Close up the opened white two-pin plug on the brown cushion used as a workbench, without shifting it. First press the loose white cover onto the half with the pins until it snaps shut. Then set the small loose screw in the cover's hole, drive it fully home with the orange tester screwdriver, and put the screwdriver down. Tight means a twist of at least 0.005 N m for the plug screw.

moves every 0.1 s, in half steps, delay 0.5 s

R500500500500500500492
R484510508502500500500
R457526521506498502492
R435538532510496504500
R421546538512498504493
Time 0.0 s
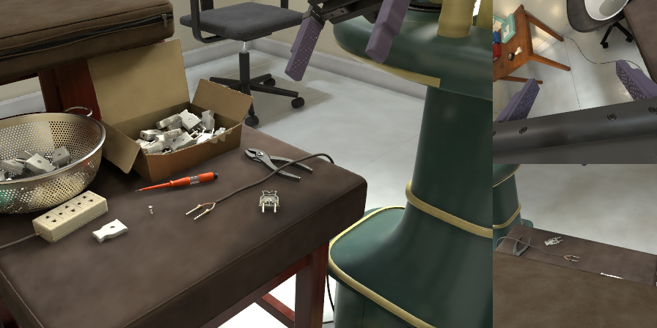C530 R522543377463565434443540572110e508465473

R417550540514498504500
R417552540514496504492
R419552538512496504500
R419552538512498504492
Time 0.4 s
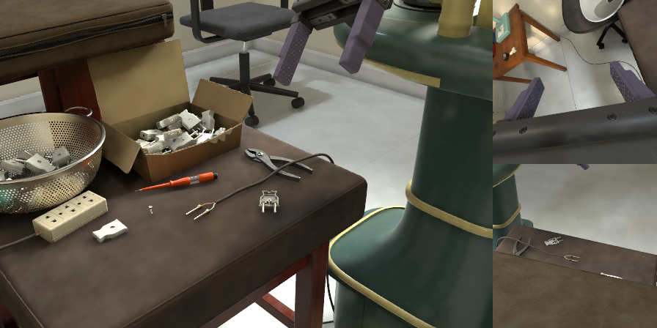C530 R514548381463567436441536572095e506468478

R417554538514498506500
R419556536514496506493
R421558536512496504500
R421558536512498504492
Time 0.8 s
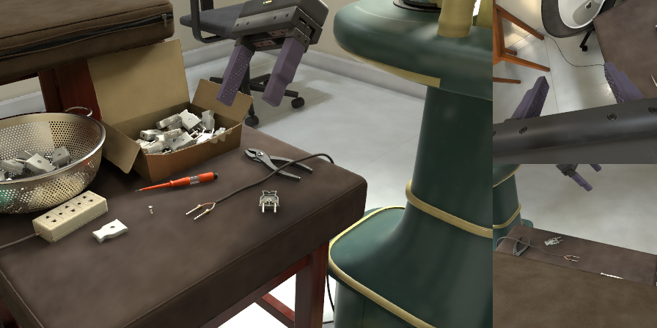C530 R496560390462572442439527574080e502473486

R421560534514498506500
R423562530514498506492
R427568528512498506500
R429570526512496504500
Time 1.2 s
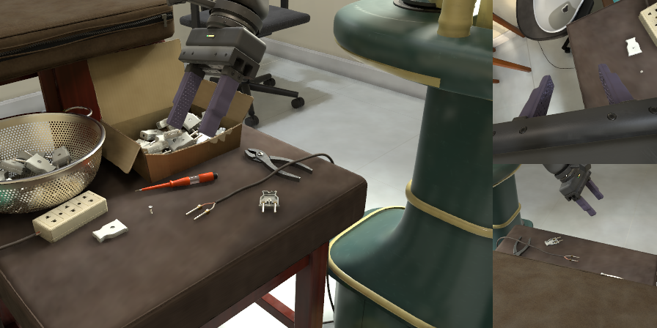C530 R478572397461576448436518575065e499478489

R440568520512496504500
R454560509510498504500
R468550505506500504500
R480538501504500502500
